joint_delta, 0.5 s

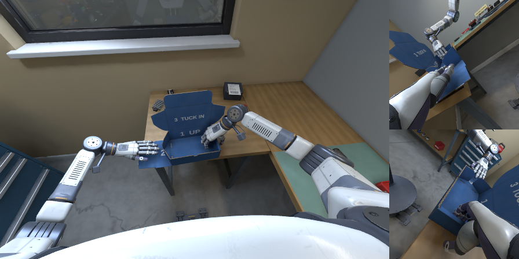R joints 41 40 -54 91 80 -72 -58, 491 -154 881, 0 -10 -99, -6 99 -10, 60, tips 15 9 124, 21 84 125, 4 84 125, -13 85 121, -28 87 109. L joints 14 34 -15 80 93 -80 -87, 472 220 847, 2 -34 -94, -6 94 -34, 31, tips 56 -103 74, 27 -145 95, 5 -154 102, -18 -144 98, -40 -123 85. Torso joints 797. Base. Head -7 52. Camera 123 -9 1501, 61 -7 -79, -12 -99 0

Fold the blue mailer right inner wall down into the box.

R495494497486495508490501t500500500i499502500m500501500r500500500l500500500 L518430442537429556576499t500500500i500500500m499500500r500500500l500500500 B500500500
